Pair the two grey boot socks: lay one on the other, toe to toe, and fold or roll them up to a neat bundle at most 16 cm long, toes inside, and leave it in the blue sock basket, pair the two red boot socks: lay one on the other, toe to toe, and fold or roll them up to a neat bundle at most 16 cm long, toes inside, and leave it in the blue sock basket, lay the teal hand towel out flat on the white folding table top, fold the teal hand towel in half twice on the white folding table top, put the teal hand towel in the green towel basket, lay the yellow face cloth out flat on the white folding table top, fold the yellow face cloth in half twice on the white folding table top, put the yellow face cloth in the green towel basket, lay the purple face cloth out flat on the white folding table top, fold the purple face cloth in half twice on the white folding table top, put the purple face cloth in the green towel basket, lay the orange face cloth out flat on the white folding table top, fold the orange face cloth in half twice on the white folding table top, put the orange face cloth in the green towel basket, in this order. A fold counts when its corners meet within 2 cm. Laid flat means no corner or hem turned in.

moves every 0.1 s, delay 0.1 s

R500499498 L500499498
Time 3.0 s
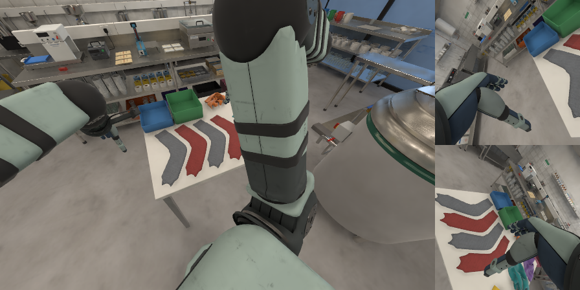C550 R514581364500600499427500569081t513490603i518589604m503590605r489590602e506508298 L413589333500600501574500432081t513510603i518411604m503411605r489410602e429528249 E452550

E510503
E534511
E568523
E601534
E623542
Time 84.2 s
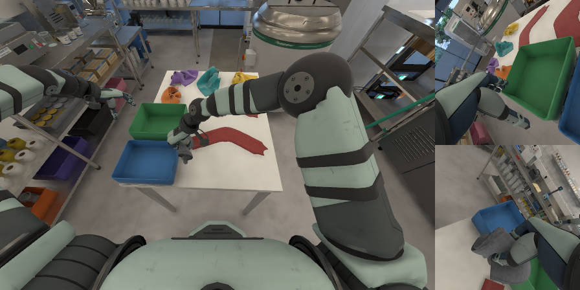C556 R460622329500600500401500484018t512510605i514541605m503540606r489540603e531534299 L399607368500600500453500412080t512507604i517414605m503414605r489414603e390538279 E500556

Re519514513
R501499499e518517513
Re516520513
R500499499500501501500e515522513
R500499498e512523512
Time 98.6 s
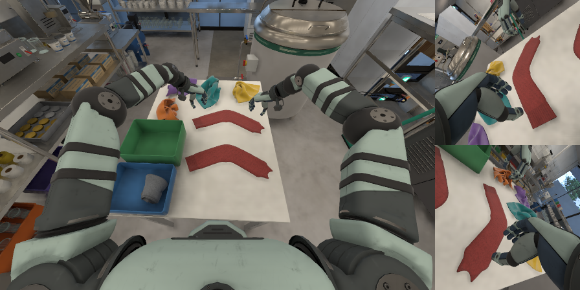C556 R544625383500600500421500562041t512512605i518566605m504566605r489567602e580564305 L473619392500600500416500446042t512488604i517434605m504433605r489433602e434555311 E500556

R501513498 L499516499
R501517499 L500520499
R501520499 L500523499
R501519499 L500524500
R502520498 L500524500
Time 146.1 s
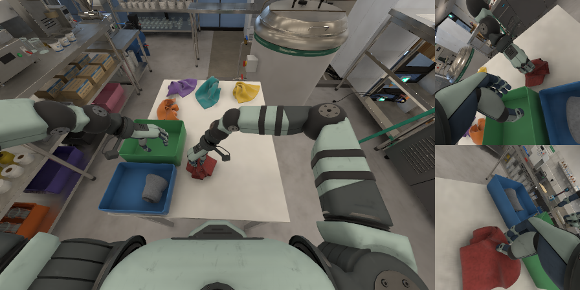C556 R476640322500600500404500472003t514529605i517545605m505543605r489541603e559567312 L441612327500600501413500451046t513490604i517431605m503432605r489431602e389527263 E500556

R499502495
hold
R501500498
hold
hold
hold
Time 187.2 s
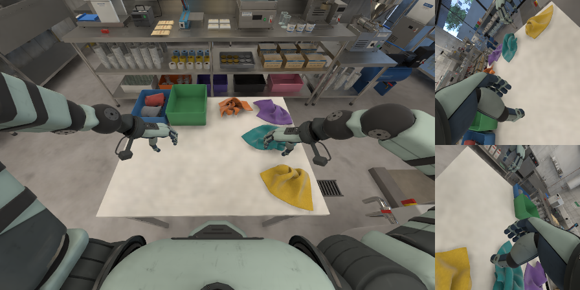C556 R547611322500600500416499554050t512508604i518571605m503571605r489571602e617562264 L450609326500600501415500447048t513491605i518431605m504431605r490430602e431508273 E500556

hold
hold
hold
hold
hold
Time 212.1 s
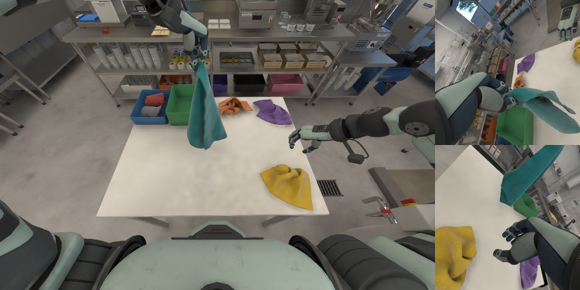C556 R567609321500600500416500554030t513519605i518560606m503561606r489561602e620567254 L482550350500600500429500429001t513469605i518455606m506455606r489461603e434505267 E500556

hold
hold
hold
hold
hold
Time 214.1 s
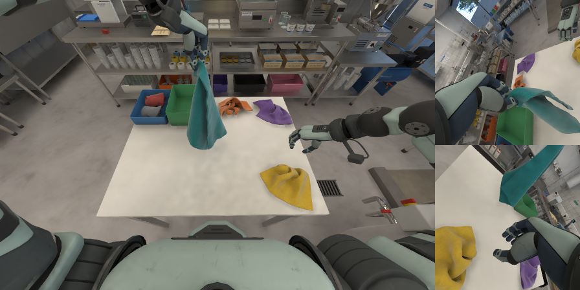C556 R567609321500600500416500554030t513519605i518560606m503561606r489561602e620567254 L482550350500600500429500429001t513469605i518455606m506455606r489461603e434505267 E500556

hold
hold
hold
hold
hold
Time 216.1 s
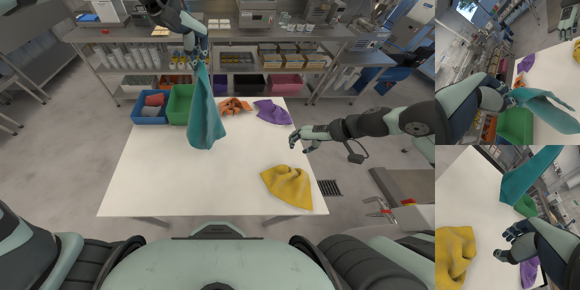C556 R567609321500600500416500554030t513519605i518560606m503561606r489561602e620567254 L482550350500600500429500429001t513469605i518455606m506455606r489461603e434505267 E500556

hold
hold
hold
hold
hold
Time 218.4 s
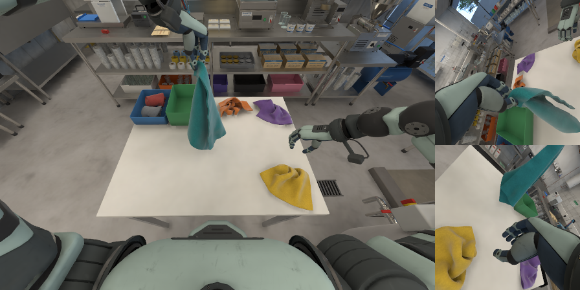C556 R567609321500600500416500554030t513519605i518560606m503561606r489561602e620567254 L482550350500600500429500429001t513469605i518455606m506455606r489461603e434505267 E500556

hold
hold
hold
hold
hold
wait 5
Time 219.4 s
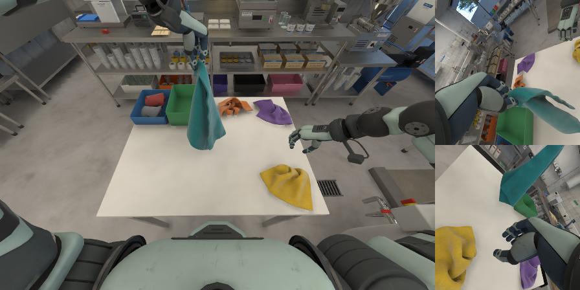C556 R567609321500600500416500554030t513519605i518560606m503561606r489561602e620567254 L482550350500600500429500429001t513469605i518455606m506455606r489461603e434505267 E500556

hold
hold
hold
hold
hold
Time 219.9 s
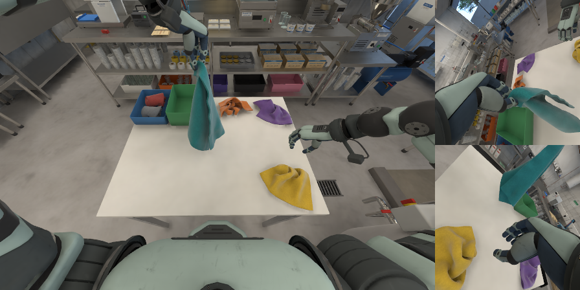C556 R567609321500600500416500554030t513519605i518560606m503561606r489561602e620567254 L482550350500600500429500429001t513469605i518455606m506455606r489461603e434505267 E500556

hold
R498499499t500498500i500502500m500502500r500502500 L496502499
R496499499t500494500i500505500m500505500r500505500 L492506499
R493500499t500491500i500508500m500508500r500509500 L486511498
R491500499500501499500t500489500i500510500m500510500r500511500 L481517498
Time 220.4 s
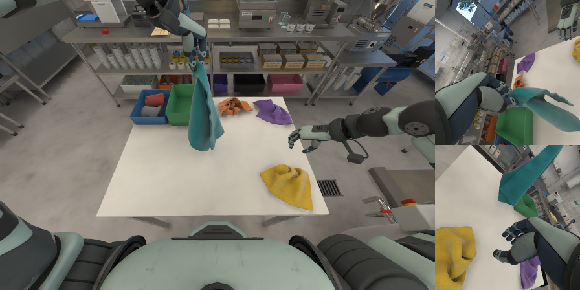C556 R567609321500600500416500554033t513517605i518562606m503563606r489563602e620566254 L481551350500600500429500429001t513469605i518455606m506455606r489461603e433505267 E500556

R489500498i500508500 L476522498e484504501
R488500498501501500500 L473525498
R488500499501501500500 L473526497
R488501499500502500500 L473527497
R488501498 L474526497500501500500
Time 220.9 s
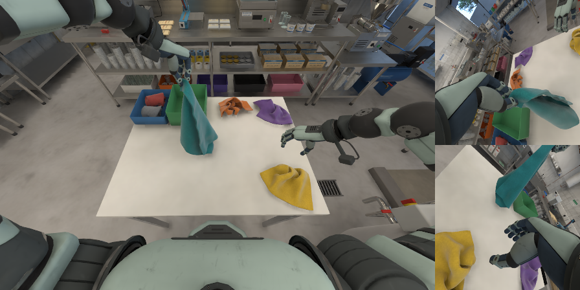C556 R562609321500600500417500555054t513506605i518573606m503572606r489573602e619566256 L469563350500600500429500429001t513469605i518455606m506455606r489461603e425506266 E500556

R487501497500501500500 L474527497
R487501498 L474527496
R487502497500502500500 L474527496
R487502497500502500500 L475527496500501500500
R488502497500502500500 L475528495
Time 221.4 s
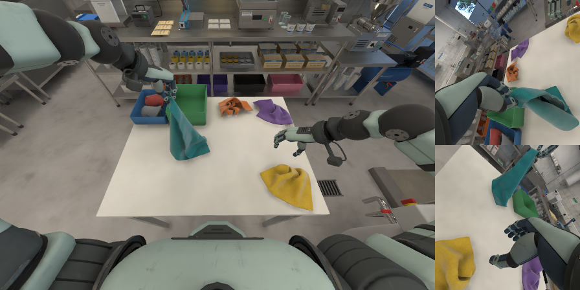C556 R556610321500600500418500558054t513506605i518573606m503573606r489574602e619564258 L456578349500600500429500430001t513469605i518455606m506455606r489461603e418509267 E500556

R488502497500502500500 L475528496
R487503496500502500500 L475528496500501500500
R487503496500502500500 L475528495
R487503496500502500500 L475529495
R487503496500502500500 L476528495500501500500
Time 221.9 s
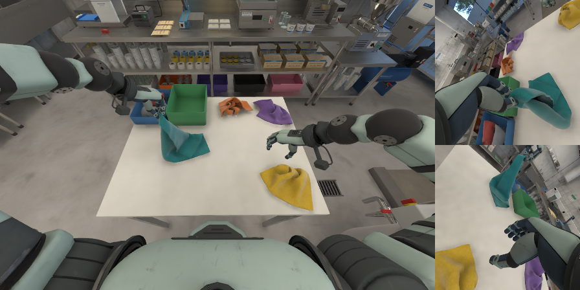C556 R549612320500600500421500561054t513506605i518573606m503573606r489574602e618563261 L443593347500600500427500431001t513469605i518455606m506455606r489461603e410513269 E500556

R487503496500502500500 L476527495
R487502496500502500500 L475527495
R487502497501502500500 L474527495
R487502496500502500500 L474526495500501500500
R487502496500503500500 L474525495
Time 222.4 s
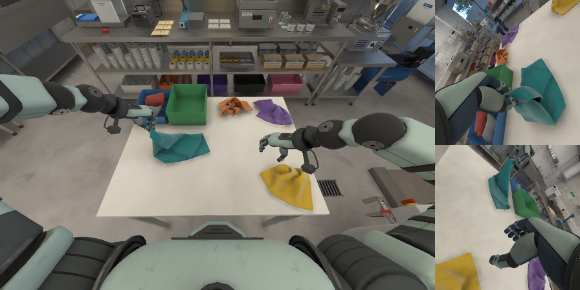C556 R543614318501600500423500564054t513506605i518573606m503573606r489574602e616561265 L430609345500600500427500432001t513469605i518455606m506455606r489461603e403519273 E500556

R487502496 L473525494500501500500
R487502497500502500500 L473525495
R486502496500502500500 L473525495500501500500
R486502496500502500500 L473524494
R486502496500503500500 L472524493500501500500
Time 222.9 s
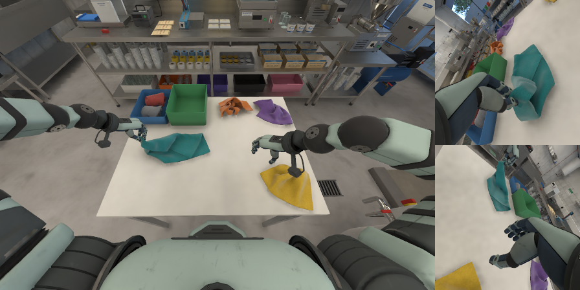C556 R536615317501600500426500567054t513506605i518573606m503573606r489574602e613558271 L416622343500600500425500433001t513469605i518455606m506455606r489461603e396527276 E500556

R487502496e491499515 L473523494
R488501496500502500500e492497513 L475520495500501500500
R489501497500502500500e492496512 L478518495
R493500498 L485512496
R496500498 L491507497
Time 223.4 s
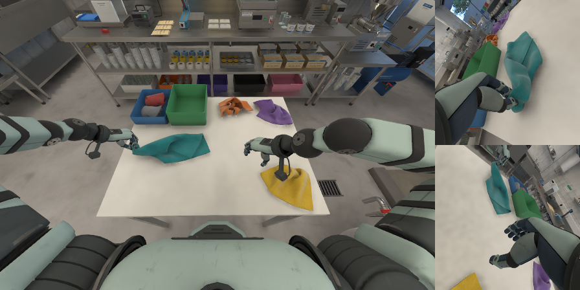C556 R529616316501600500429500570054t513506605i518573606m503573606r489574602e609556277 L402634341500600499424500435001t513469605i518455606m506455606r489462603e389536277 E500556

L497502498
R500500499 L500500498
hold
hold
hold
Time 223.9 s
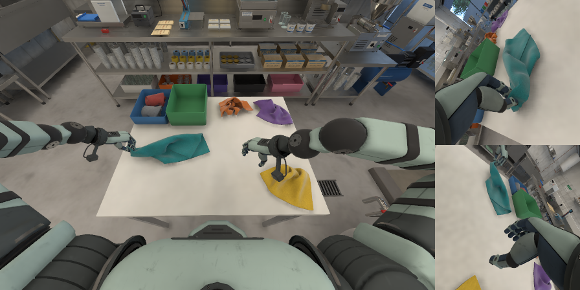C556 R528616316501600500429500570054t513506605i518573606m503573606r489574602e608555279 L400636340500600499424500434001t513469605i518455606m506455606r489462603e388538277 E500556

hold
L502498500
R502500499
hold
L501499499
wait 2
R501499500500501501500t500497500i500503500m500503500r500503500 L503497499
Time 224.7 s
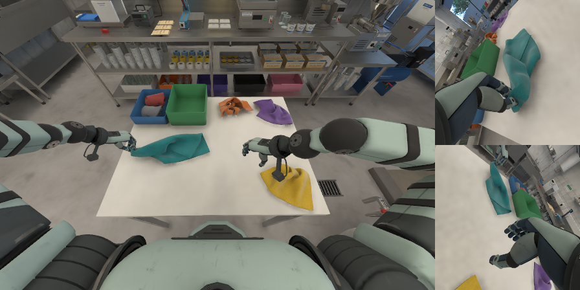C556 R528616316501600500429500570054t513506605i518573606m503573606r489574602e608556279 L400636340500600499424500434001t513469605i518455606m506455606r489462603e388538277 E500556

R502499502499502501500 L507493500501499500500
R504499505499503502500r500502500 L513487501501497500500
R505499508498503502500 L519483501500495500500
R506499510498504503500 L524478502500494500500
R507500512497504504500 L526475504500494500500e510482494
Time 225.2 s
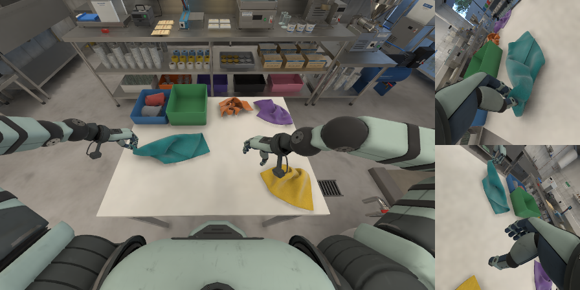C556 R529616318498600498431500573059t513503605i518575606m503575606r489576602e609556278 L405632341500600500427500432001t513469605i518455606m506455606r489461603e391534276 E500556

R507500512497505504500 L526474504500493500500
R506499512497505504500 L526474503500493500500
R505499511497505504500 L526474503500493500500
R505500510497505504500 L526473504500493500500
R504500510498505504500 L525473504501493500500
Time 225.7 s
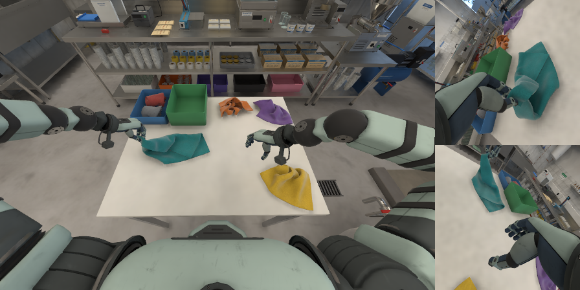C556 R532616325491599493438500578060t513503605i518575606m503575606r489576602e610559276 L419619343500600500436500423001t513469605i518455606m506455606r489461603e397524272 E500556

R503499509498505504500 L524473504501493501500
R502499509497507505500 L524473505500491500500
R502499508497508506500 L523472505500488500500
R501500509497509506500 L524471505500486500500
R502500508497510506500 L524471505500486500500
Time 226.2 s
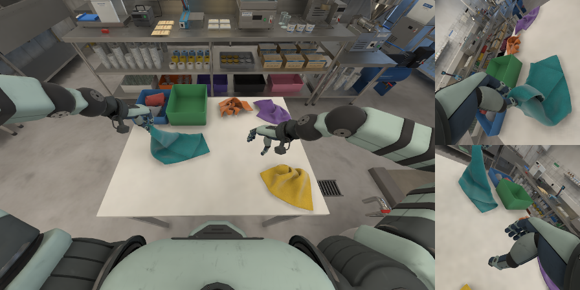C556 R533616330481598489447499585060t513503605i518575606m503575606r489576602e611560276 L432604346500600501449501414001t512469605i518455606m506455606r489461603e407515269 E500556

R502500508497510506500 L523471505500486500500
R501499508498510507500 L522471506500486500500
R500499507498510507500 L522471506500486500500
R500500507497510506500 L522471506501486500500
R500500506497510506500 L521472505500486500500
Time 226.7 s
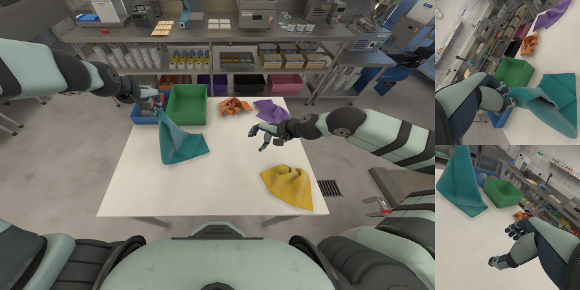C556 R533616335467594489464498593060t513503605i518575606m503575606r489576602e612562275 L444589350500600500473500404001t512469605i518455606m506455606r489461603e421507265 E500556

R500500505498510507500 L519472505500486500500
R500500505498509507500 L517474504500486501500
R499500504497509506500 L517475504501486501500r500501499
R498499503498511506500 L516476505501486500500
R498499502500512507500 L514477505500486500500
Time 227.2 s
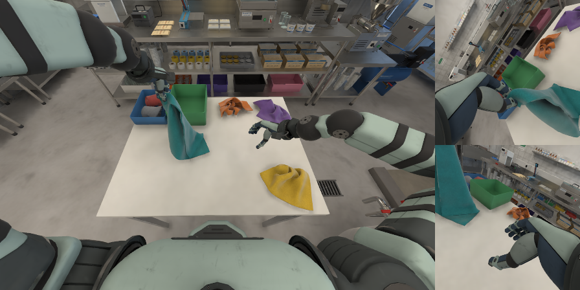C556 R533617338455589491481500598060t513503605i518575606m503575606r489576602e612564275 L454575353499600500498500400001t511469605i518456606m506455606r489461603e435503262 E500556

R498500502501512507500 L512478504500486500500
R497500501501512507500 L513479503500486500500
R496500501500511506500 L512480503500486500500
R496500500500511507500e500507501 L512480503500487500500
R495500500501512507500 L511480503501487500500
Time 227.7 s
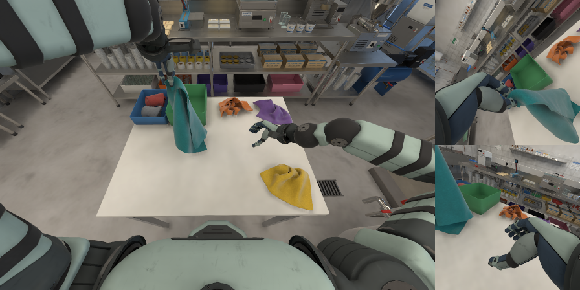C556 R532617340443582503503498600060t513503605i518575606m503575606r489576602e613566273 L462564355499600500524500403001t510469605i518456606m506454606r489461603e448503262 E500556

R495499500501512507500 L510481503501486500500
R495499499501512506500 L510482503500486500500e521508511
R495500498500511506500 L509483503500486500500e519509514
R494501498500510506500 L507485502500488500500e518510514
R495500498500509505500 L505488501500490500500e516510513
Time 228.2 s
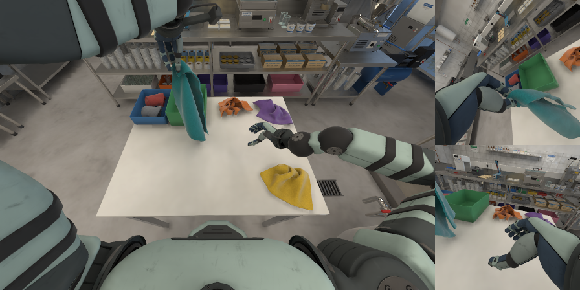C556 R529616341436575517524499597060t513503605i518575606m503575606r489576602e613568274 L468554358500600500547501412001t510469605i518456606m506454606r489461603e459506265 E500556

R496500498500507503500 L503492500500492500500e512508511
R497499498501504502500 L502495499500495500500e509506508
hold
hold
hold
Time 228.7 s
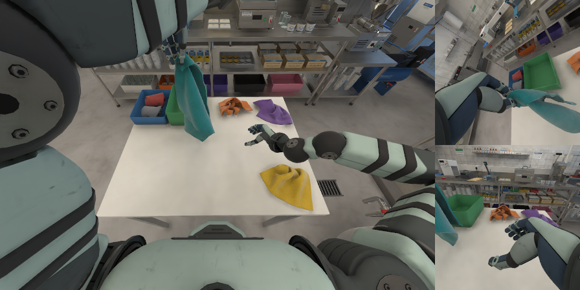C556 R528617340433571524534500594060t513503605i518575606m503575606r489576602e612568276 L470550358500600500557500418001t509469605i518456606m506454606r489461603e464509269 E500556

hold
hold
R498499500 L497499498
L496499498
R498499499
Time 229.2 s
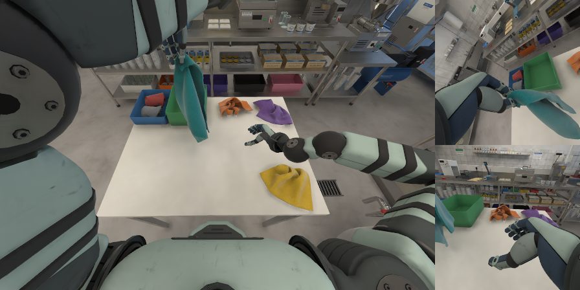C556 R528617341433571524534500594060t513503605i518575606m503575606r489576602e611568276 L470550358499600500557500418001t509469605i518456606m506454606r489461603e464509269 E500556

L498500499
hold
hold
hold
hold
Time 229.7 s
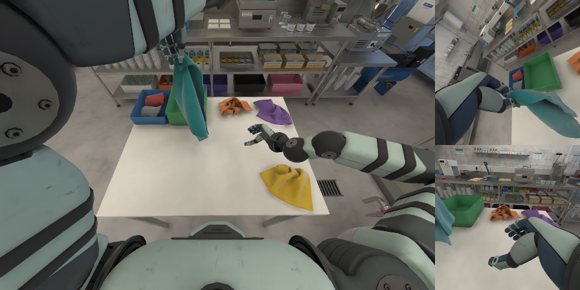C556 R528616341433571524534500594060t513503605i518575606m503575606r489576602e611568276 L470550358499600500557500418001t509469605i518456606m506454606r489461603e464509269 E500556

hold
hold
hold
hold
hold
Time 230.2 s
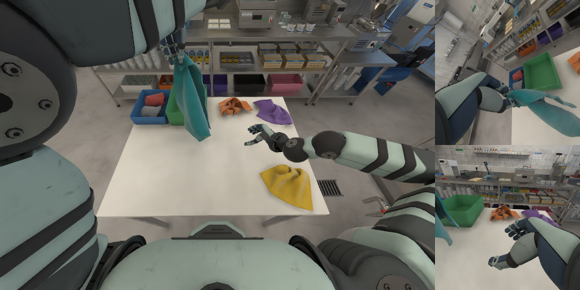C556 R528616341433571524534500594060t513503605i518575606m503575606r489576602e611568276 L470550358499600500557500418001t509469605i518456606m506454606r489461603e464509269 E500556

hold
hold
hold
hold
hold
